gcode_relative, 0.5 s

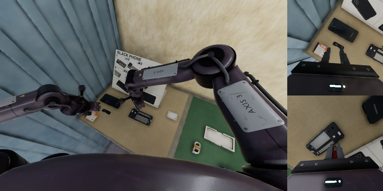R 457 78 907, 0 0 -100, 81 59 0, 10. L 403 321 971, 45 4 -89, 9 -100 0, 30. Base. Head 5 54. Camera 126 10 1513, 58 5 -81, 9 -100 0

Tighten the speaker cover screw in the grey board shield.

T1 G91 G1 X0.4 Y0.6 Z-0.4 A-0.5 B-0.2 C-58.9 S0.1
T2 G91 G1 X0.3 Y0.0 Z-0.2
